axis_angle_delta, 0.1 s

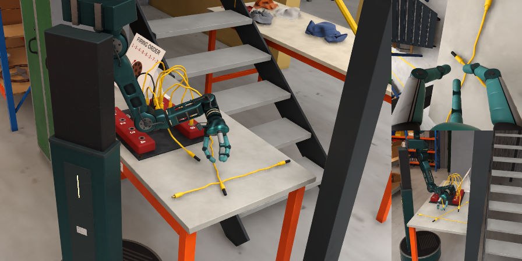R 137 -426 962, -51 -38 -77, 61 46 -64, 30, tips 0 -23 152, 20 12 152, -20 12 152. Base. Camera -1319 -901 1952, 81 32 -50, 40 -91 6

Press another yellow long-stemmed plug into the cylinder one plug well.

position: -0.3 -0.2 -0.7; gripper: 3.0; thumb: 0.0 0.0 0.0; index: 0.0 0.0 0.0; middle: 0.0 0.0 0.0
base: 0.0 0.0 0.0
